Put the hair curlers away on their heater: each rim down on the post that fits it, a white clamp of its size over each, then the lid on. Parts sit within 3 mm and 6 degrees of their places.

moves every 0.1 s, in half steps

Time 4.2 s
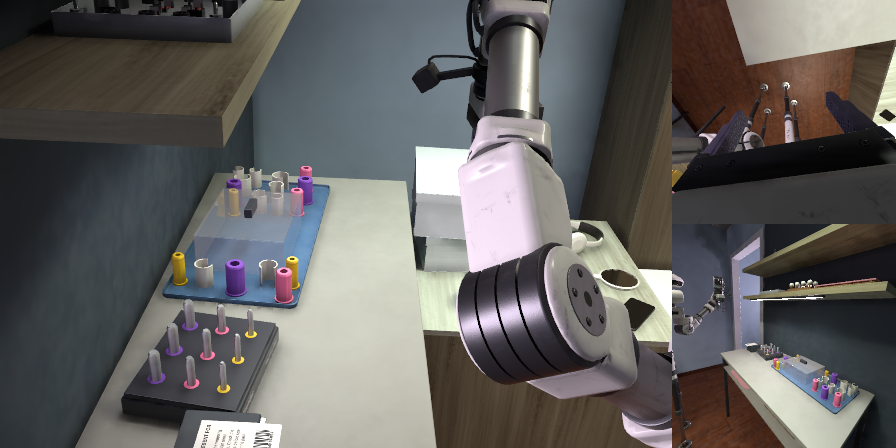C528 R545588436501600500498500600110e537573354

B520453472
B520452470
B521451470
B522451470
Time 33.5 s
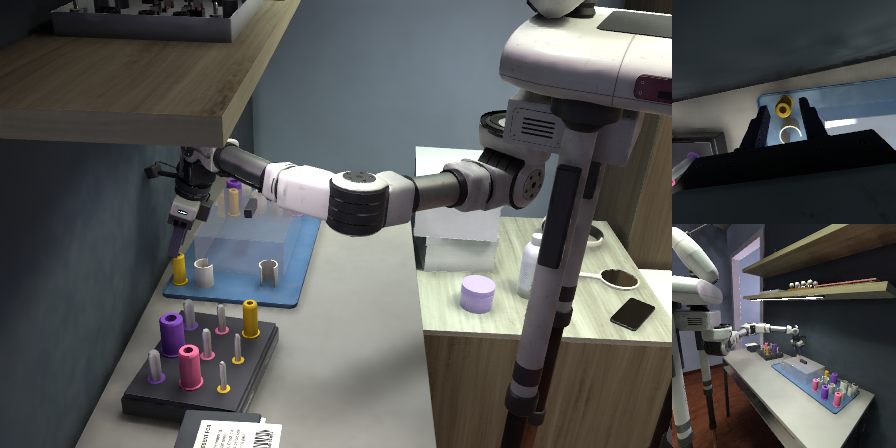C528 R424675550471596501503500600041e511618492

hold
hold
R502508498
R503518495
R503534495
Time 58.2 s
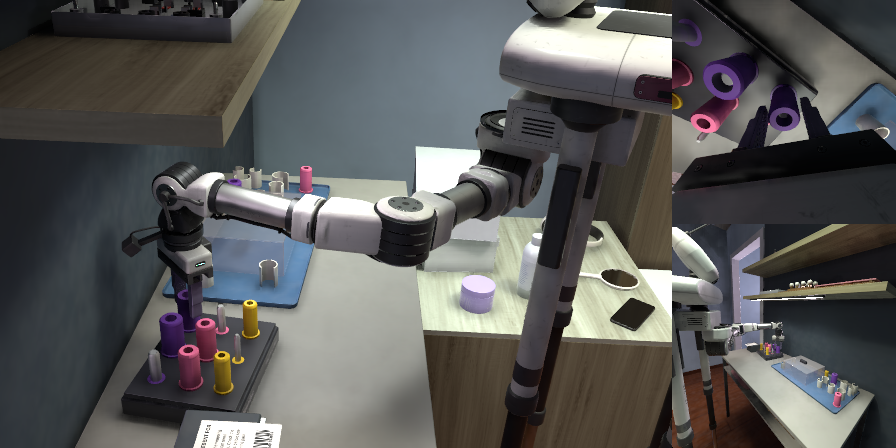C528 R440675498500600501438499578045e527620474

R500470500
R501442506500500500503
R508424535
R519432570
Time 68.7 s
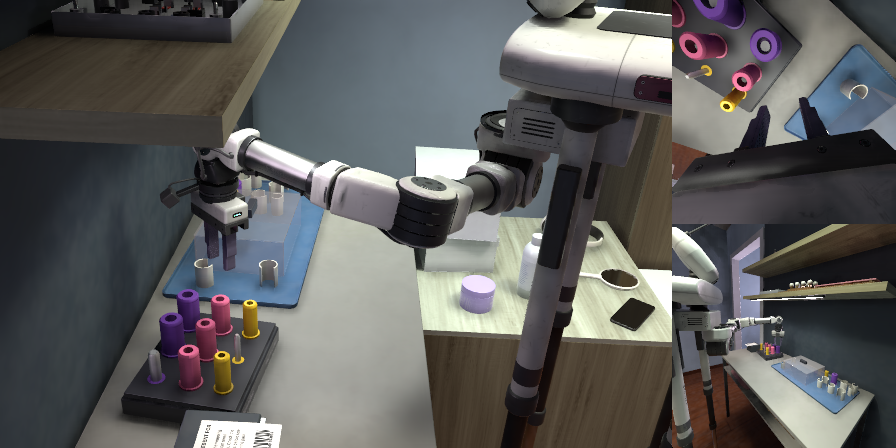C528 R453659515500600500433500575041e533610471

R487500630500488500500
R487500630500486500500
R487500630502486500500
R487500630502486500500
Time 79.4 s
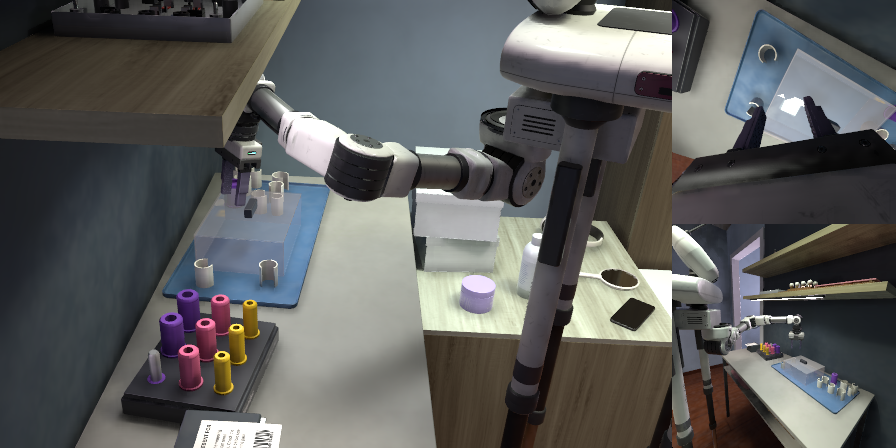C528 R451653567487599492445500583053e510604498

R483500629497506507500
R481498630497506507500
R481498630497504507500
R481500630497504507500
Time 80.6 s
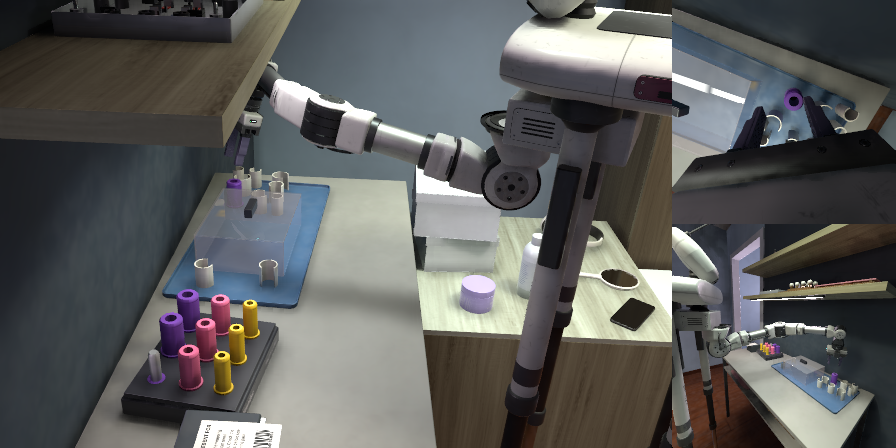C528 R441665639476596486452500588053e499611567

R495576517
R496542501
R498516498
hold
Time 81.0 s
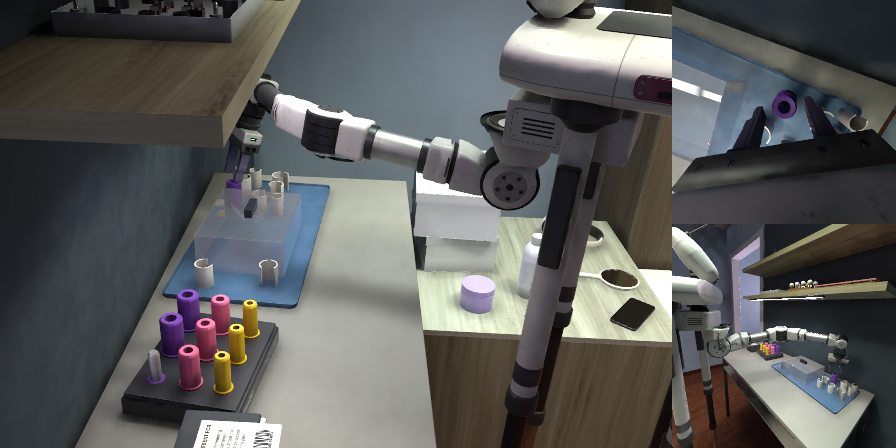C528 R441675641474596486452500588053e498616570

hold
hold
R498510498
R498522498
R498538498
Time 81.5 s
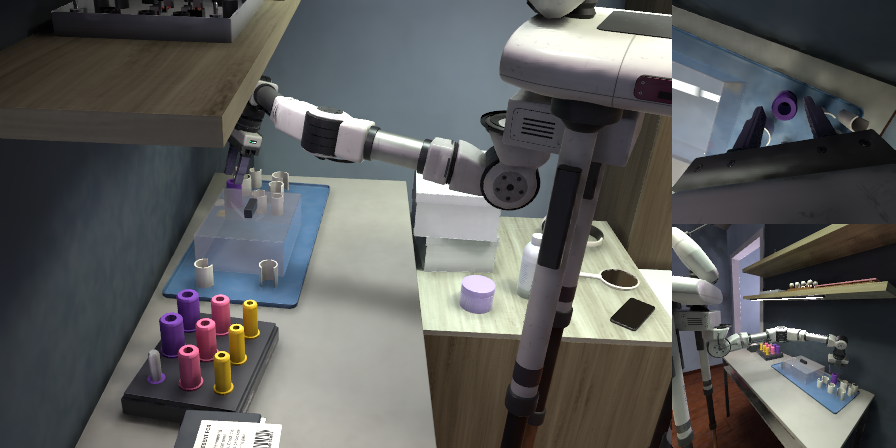C528 R440676641474596486452500588053e498617569

R498544500500500500476
R500536500
R500522500
R500510500
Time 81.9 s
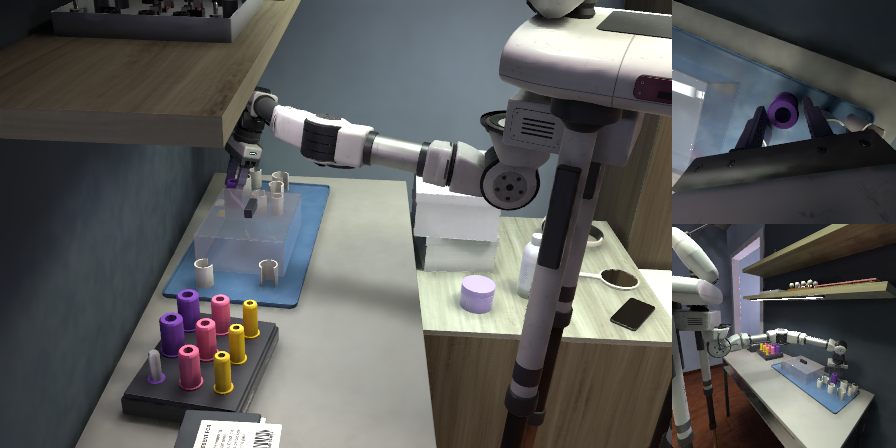C528 R440684641474596486452500588042e498620570

hold
hold
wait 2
R500474500500500500490
R500442498
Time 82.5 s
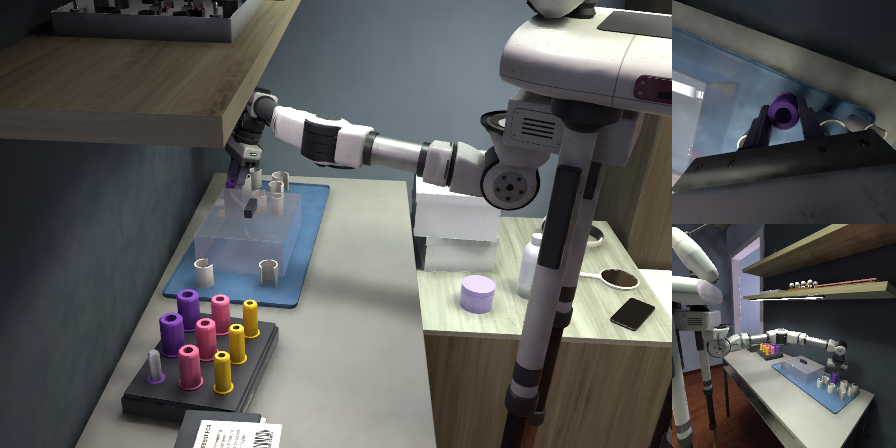C528 R440683641474596486452500588036e498620570

R500400490
R500382476
R499382449
R499398425
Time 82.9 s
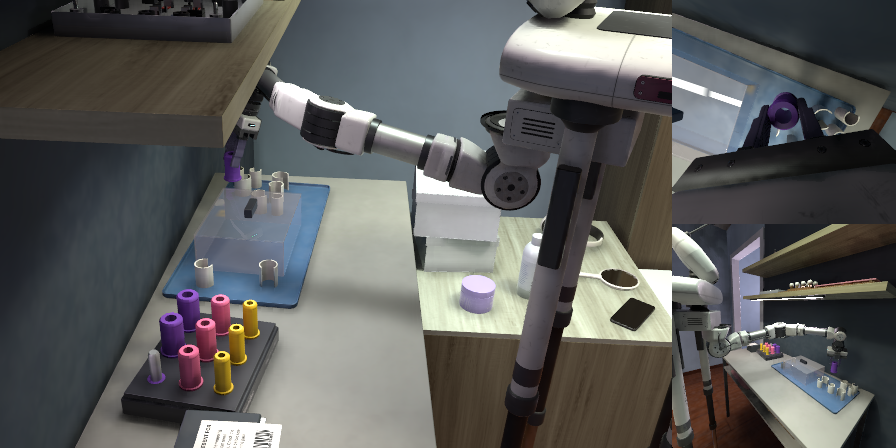C528 R440662636474596487452499588036e498609565

R495430395
R494460379
R494486367e499488372
R494496365e506496375
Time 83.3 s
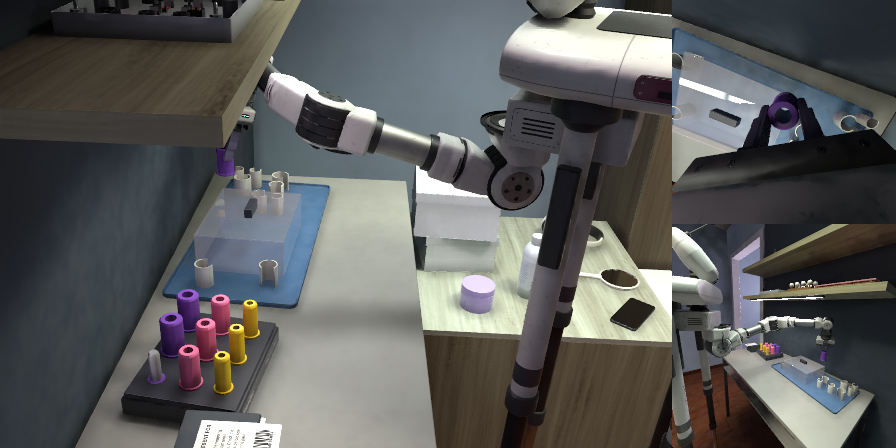C528 R439652614474596487452499588036e498602542

R494502365
R494502365
R496500365498500500500
R496500365
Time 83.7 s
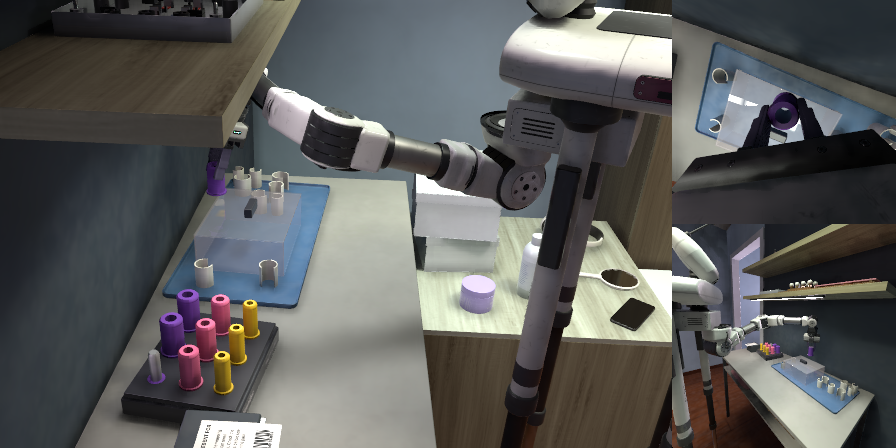C528 R438652587474596487452499588036e502601518

R494502365
R494502365
R494500365
R496500367
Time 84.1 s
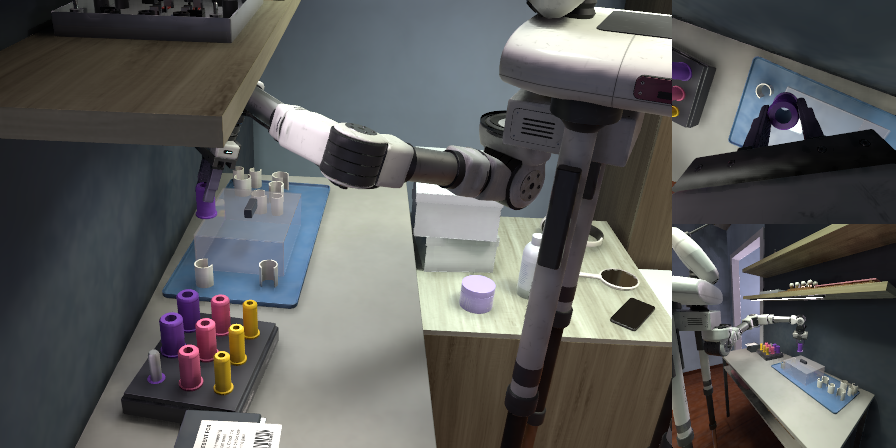C528 R437652560474596486452499588036e510601499

R494500367
R494500367
R494500365
R496500365
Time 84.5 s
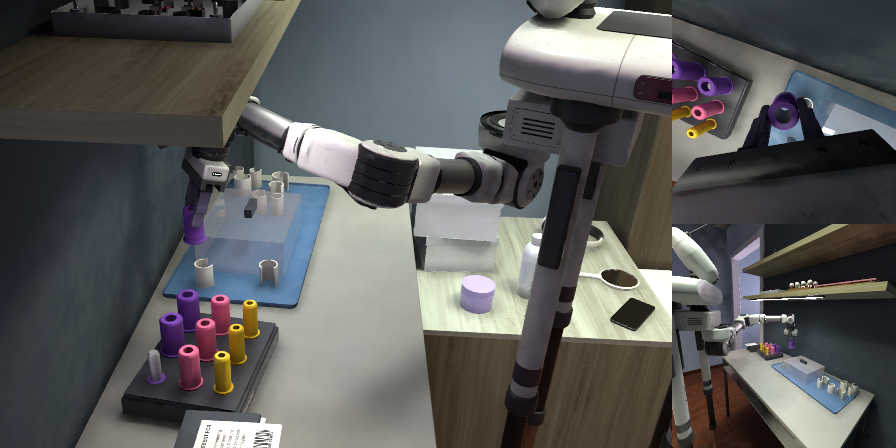C528 R436652537474596487452499588036e521602484

R496500365e549516446
R494500367e546518453
R494500367
R494498367
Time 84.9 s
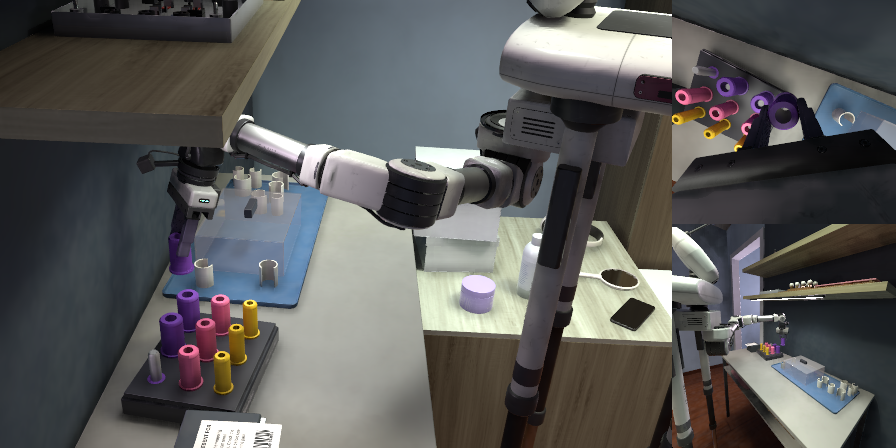C528 R435652506474596487452499588036e531605475

R494498365
R494500365
R494504367
R495506371
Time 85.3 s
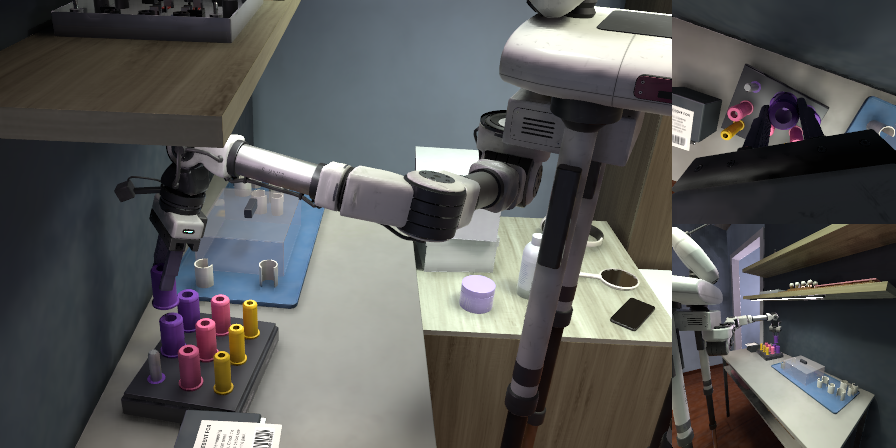C528 R433652479474596487452499588036e536608470

R497512395
R499518425
R499514462
hold
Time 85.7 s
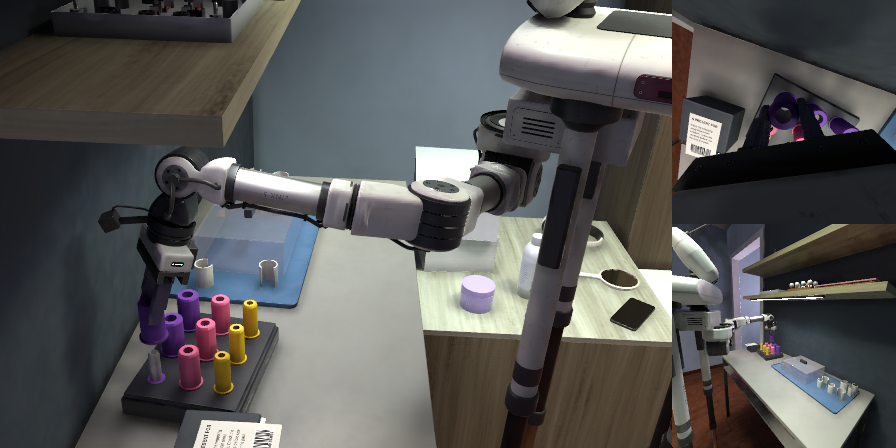C528 R433655463474596487452499588036e538610468

hold
hold
hold
R498514498
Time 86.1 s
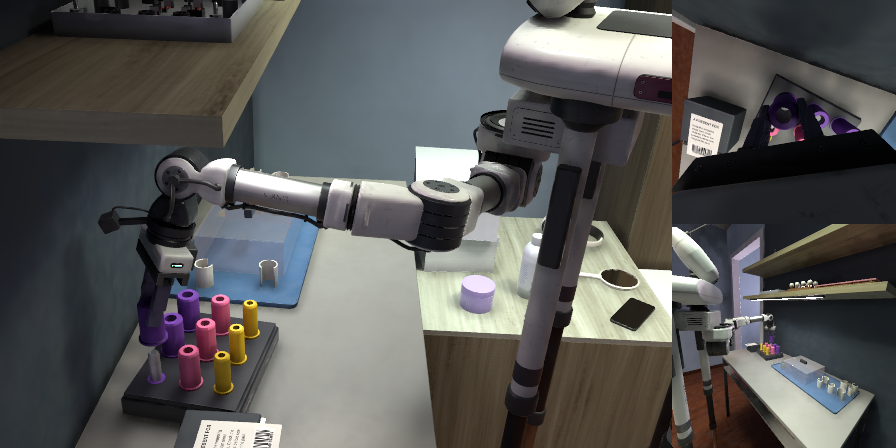C528 R433655463474596486452499588036e538610468

R495530497
R495540497
R498540498
R500546500
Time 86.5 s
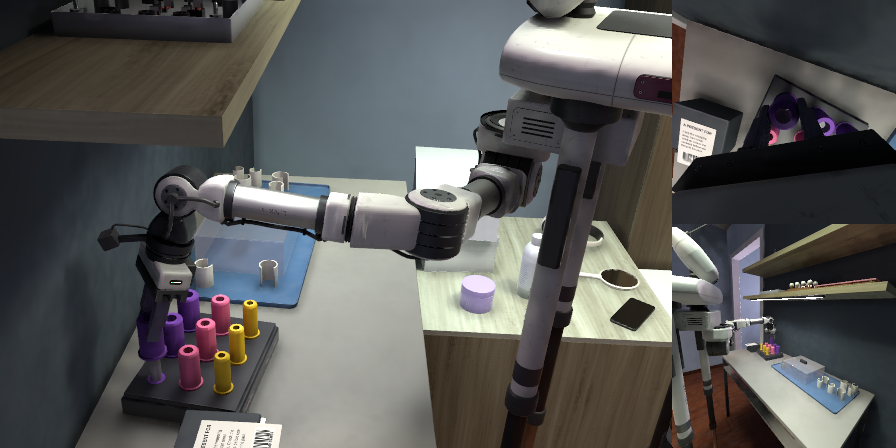C528 R432662462474596487452499588036e537613468

R502552500
R500556500
R500548500500500500510
R500534500500500500509
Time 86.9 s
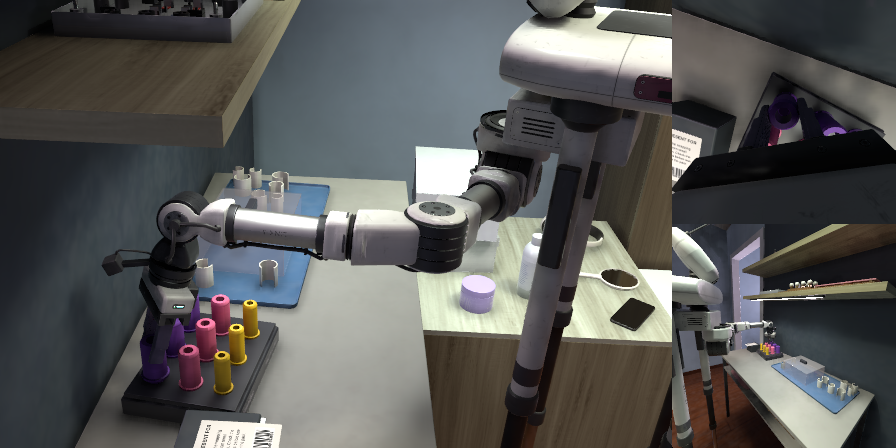C528 R433673462474596486452500588036e538618467

R500518500
R500506500
hold
hold
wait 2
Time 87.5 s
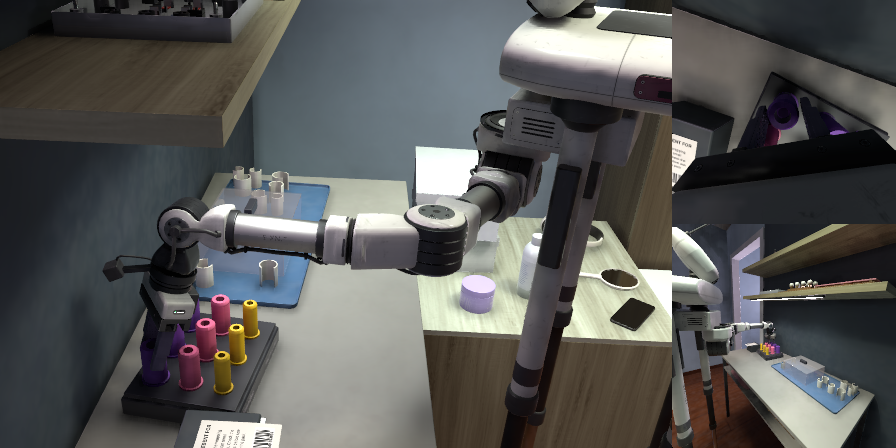C528 R432674462474596486452500588045e538619467

R500472502
R503440506500498500509
R511412526502494498500
R524412553503486495500
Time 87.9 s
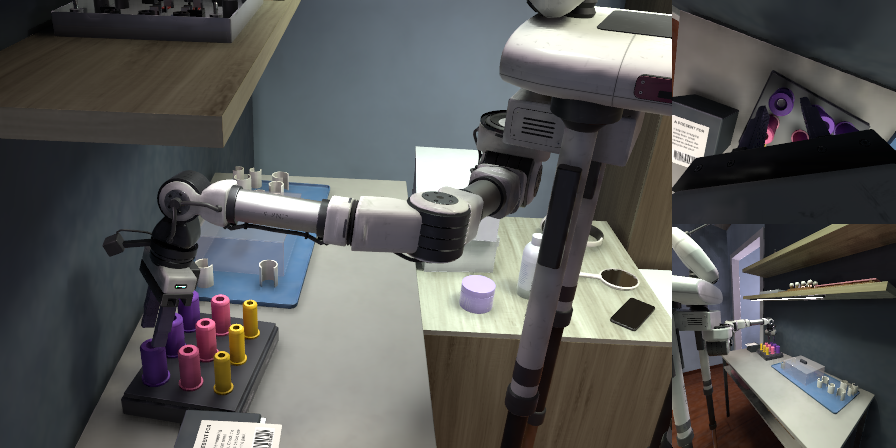C528 R434662465475596486450499587045e538614467

R538442589505476493500e509466503
R551480611505466493500
R557512622508458490500
R557522624510454490500
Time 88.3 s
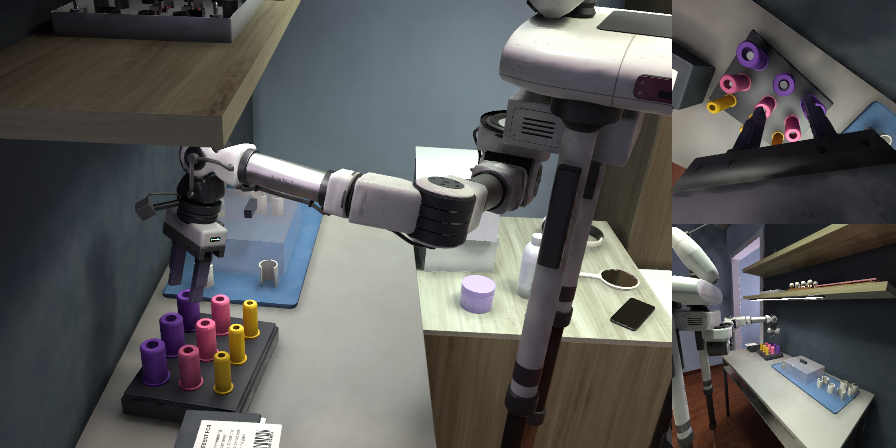C528 R444658487484598485430499572054e539609468

R557530626512452490500
R556530628512450490500
R556530628513448492500
R556530628513448492500
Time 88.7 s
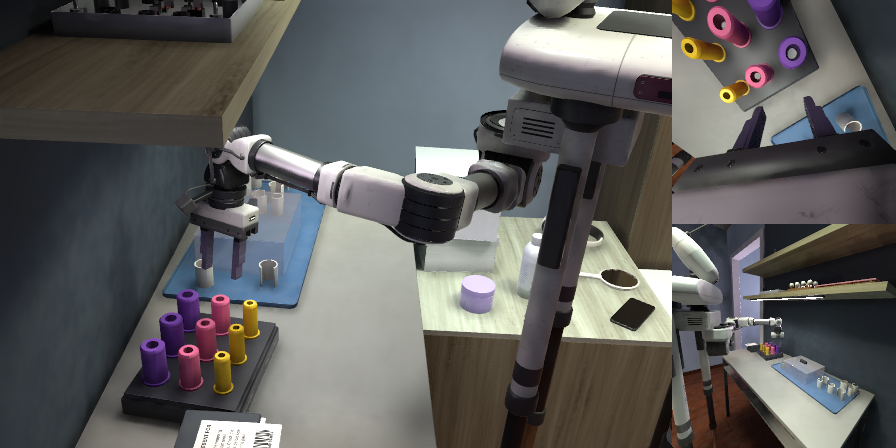C528 R455663512494599489410499544054e536608470

R556530628515450493500
R554530628515454495500
R552530629514458497500
R551532623512462498500
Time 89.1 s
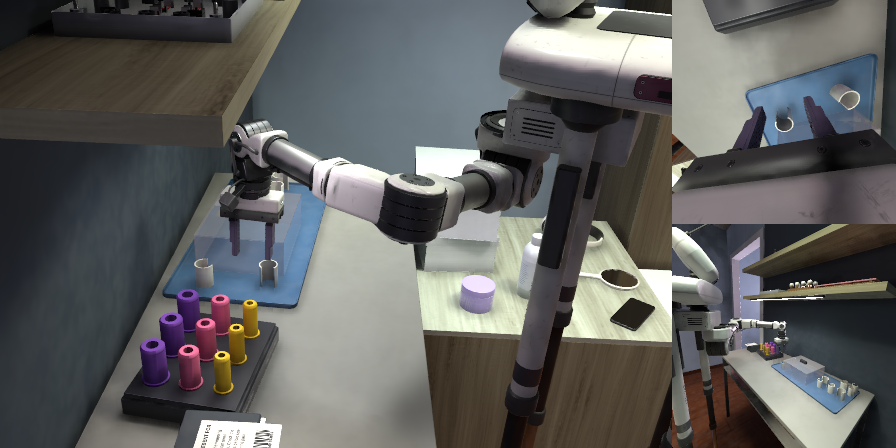C528 R466669537499600496401499514054e530610474

R540534598510470498500
R529534568508480499500
R514522534504490499500
R506508513502496500500
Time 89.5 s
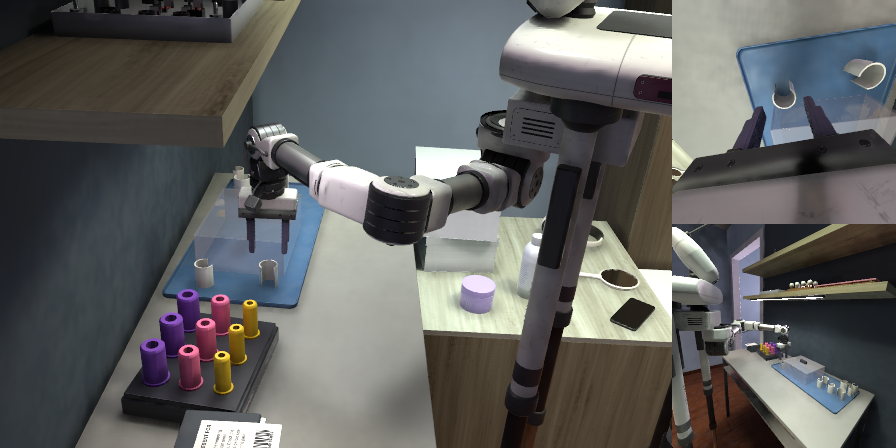C528 R471674549500600500400500501054e525613477

R500500502
hold
hold
R500512498
R500528498
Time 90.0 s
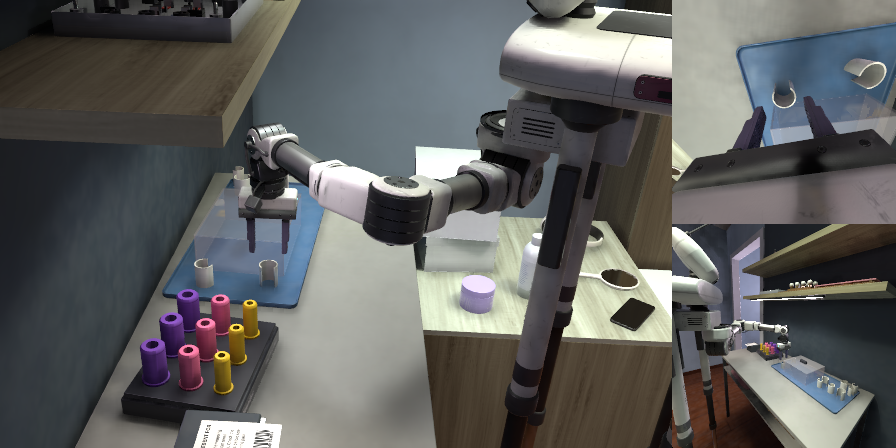C528 R471675550500600500400500501054e525613477

R498552500
R498562502500498500476
R500552500
R500528500
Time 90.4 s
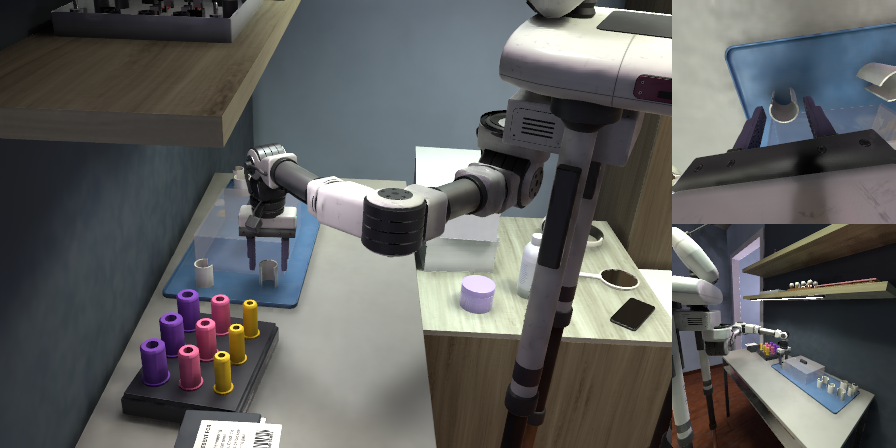C528 R471686550500600500400500500047e524618477

R500510500
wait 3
R500506500500500500490
hold
hold
R500478500
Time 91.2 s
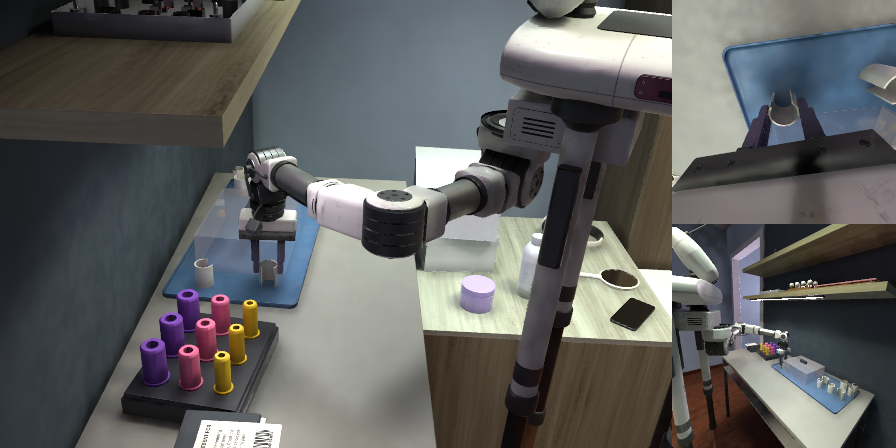C528 R471686549500600500400500500037e524619477

R500448498
R499410492500494500500e511460496
R497392482500482500500e515454495
R489390461500462500500
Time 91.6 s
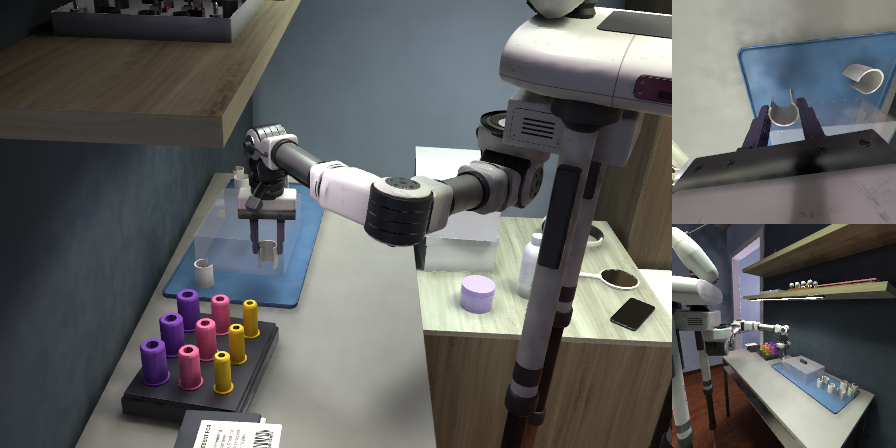C528 R470671548500600500400500495037e526612477

R483402442500444500500
R478428423502434500500
R476454411500430500500
R473478405500428500500
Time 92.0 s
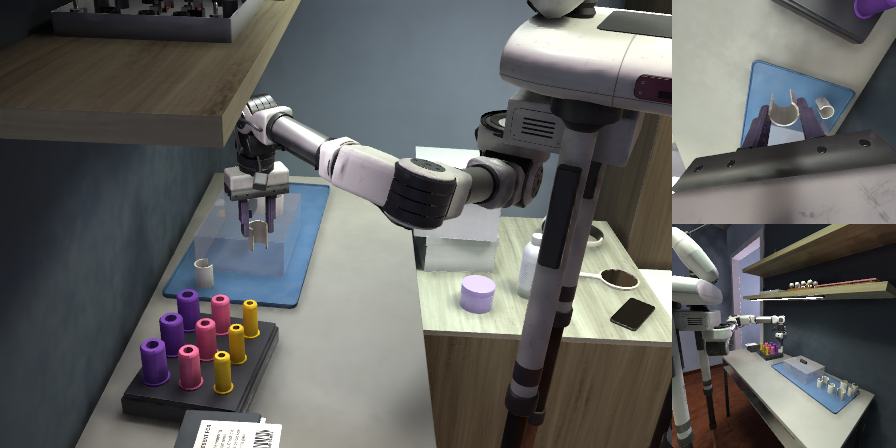C528 R466656534500600500411500455037e533604473

R472490403500428500500
R472498401500430500500
R470500400500430500500
R468504394500430500500
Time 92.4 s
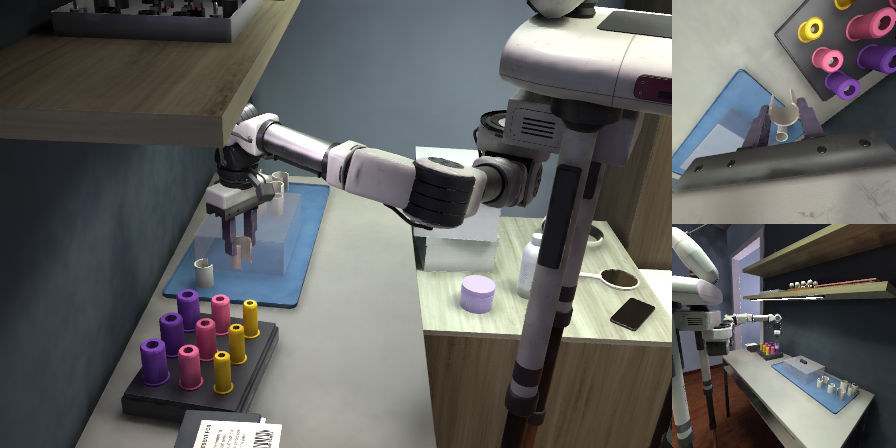C528 R461655517500600500438500421037e539602470

R468506394500434500500
R473514409498448500500
R480516435498464500500
R490514467498482500500
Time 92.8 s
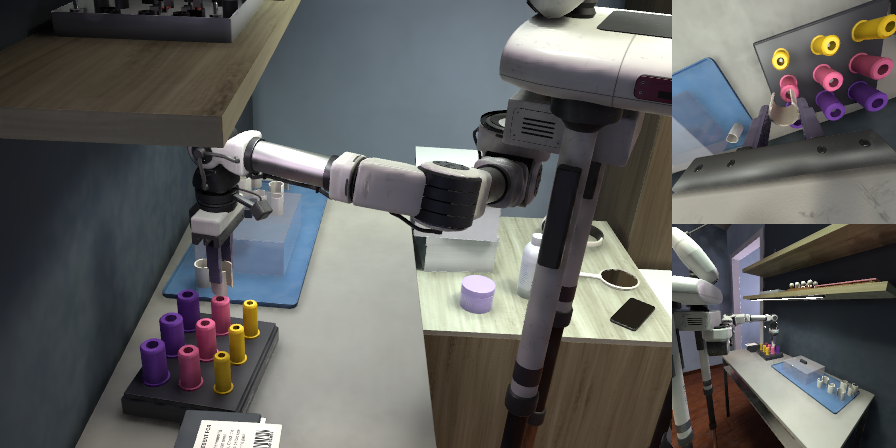C528 R455657496501600500478500403037e541603468

hold
R500502500
R500500500
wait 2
R499504504500498500500
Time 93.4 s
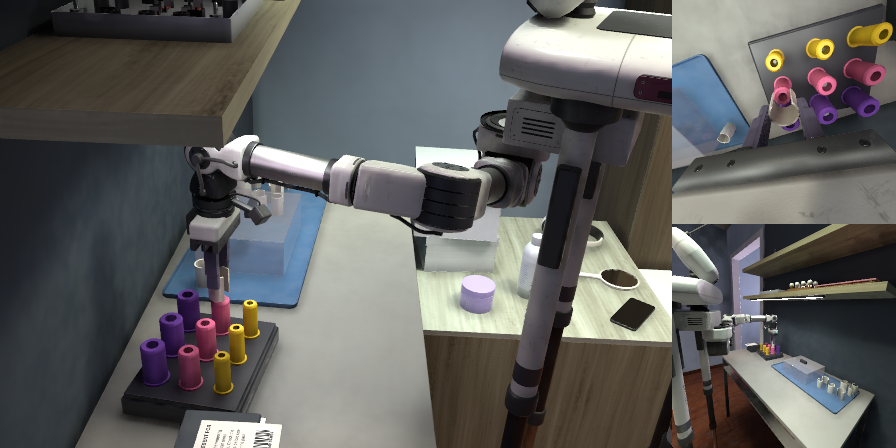C528 R455658495500600500480500402037e541603468

R499512504
R498524502498498500500
R500536500
R500550502
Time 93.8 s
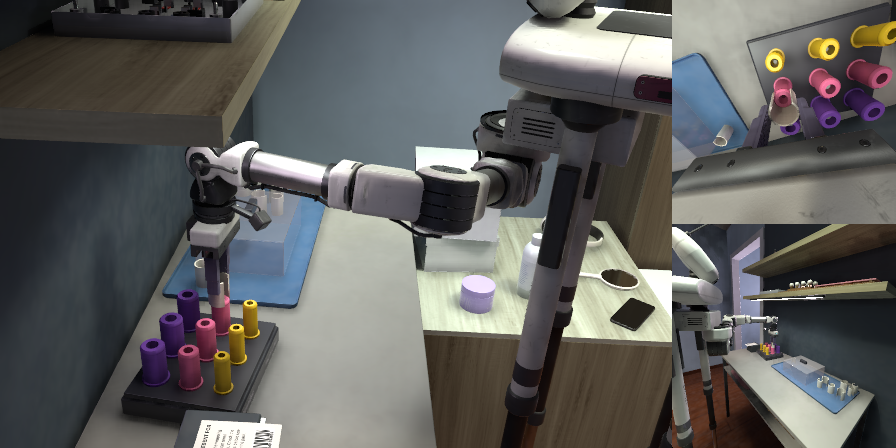C528 R454662495500600499482499402037e540605468

R500560500
R500564500
R500552500502500500510
R500532500500500500508
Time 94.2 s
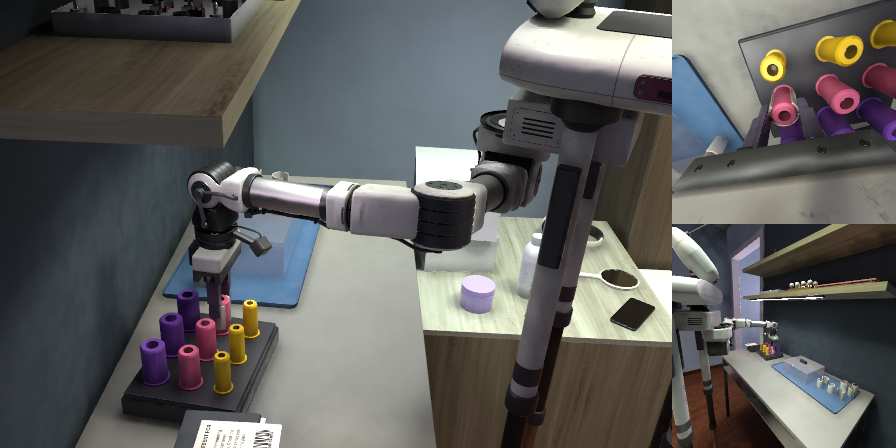C528 R455674495501600499482499402037e540610467

R500514500
hold
R500502500
hold
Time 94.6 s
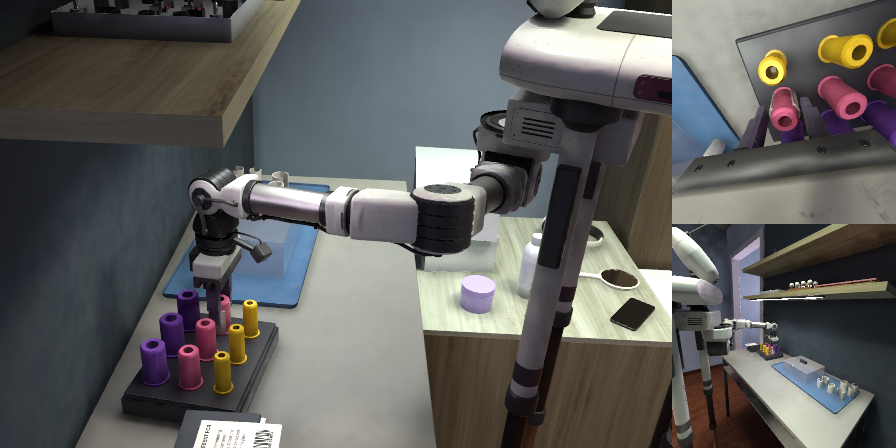C528 R455676495500600499482499402045e540611467

hold
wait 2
R500474500
R499446506500498500500
R490426532500486502500
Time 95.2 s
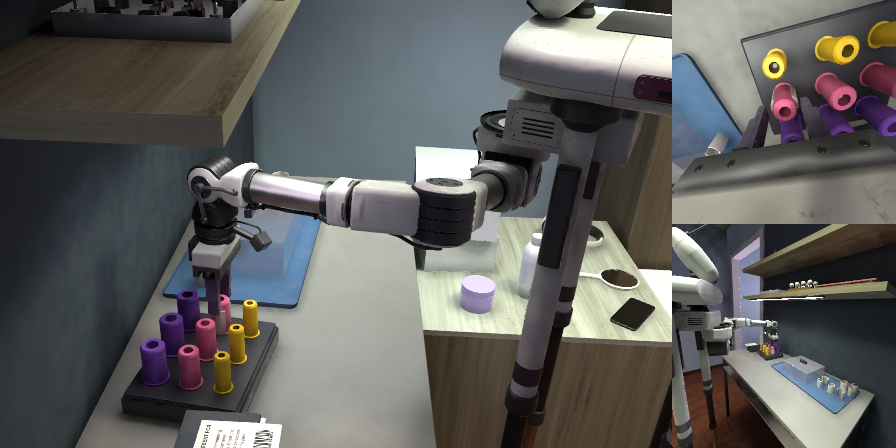C528 R454669496500600499483499401045e540608467

R479430565501474504509
R471450595501458508500
R465472610502446510500
R465490618502438510500
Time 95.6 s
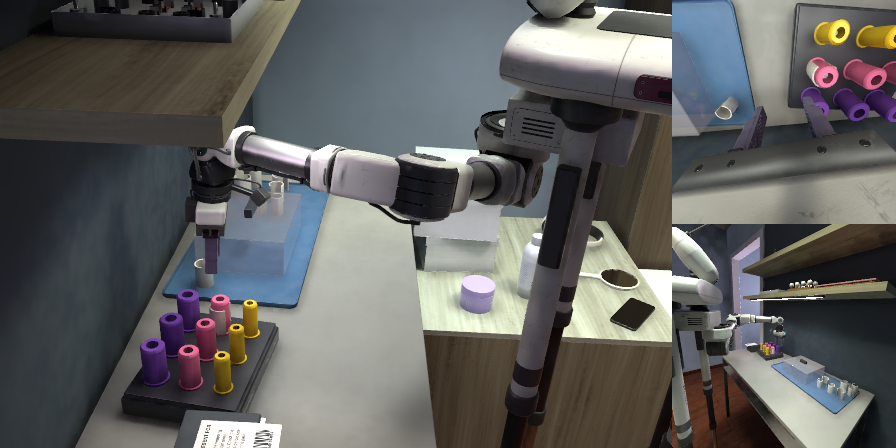C528 R448660515495600499514499401054e533602474

R463498619500434510500
R462506617498432511500
R464514612497432509500
R468536603497436509500
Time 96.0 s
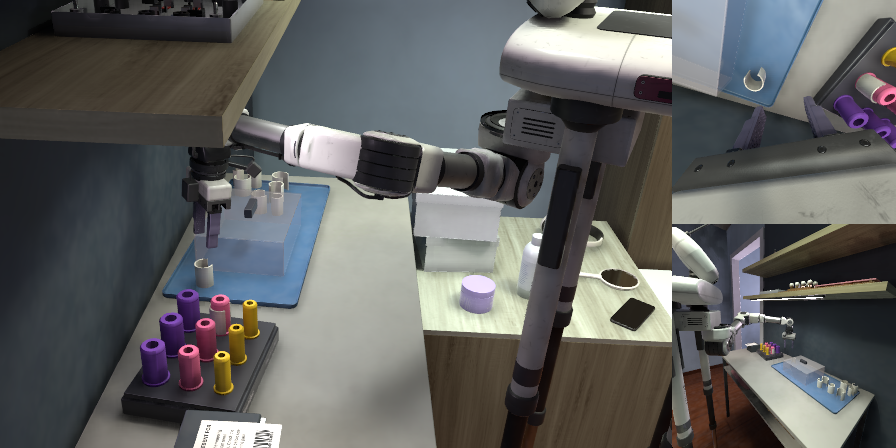C528 R442661535491599494552500415054e521598486

R471558589495442507500
R480566559497456507500
R491560528497472505500
R499538506498486502500
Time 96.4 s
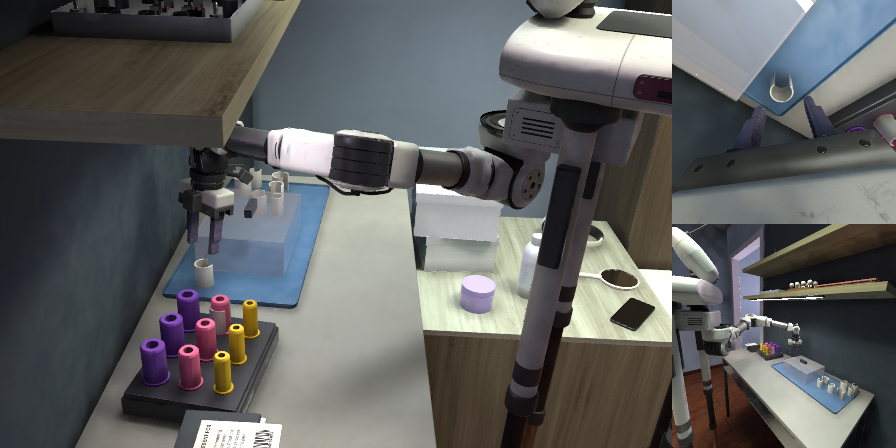C528 R438674548490599488577500436054e512601496

hold
hold
hold
hold
R498512502
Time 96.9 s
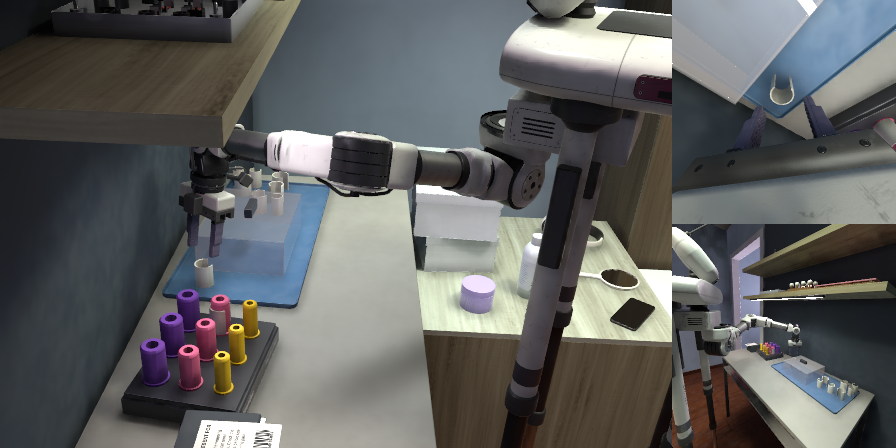C528 R438675548490599488577500437054e511602497

R498528502500502500500
R498552502
R500564500500502500475
R500554500
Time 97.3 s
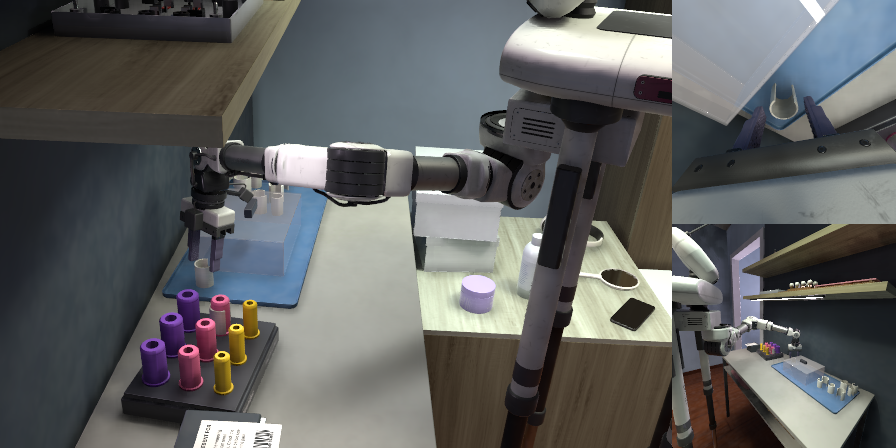C528 R438685548490599488577500436054e510606497

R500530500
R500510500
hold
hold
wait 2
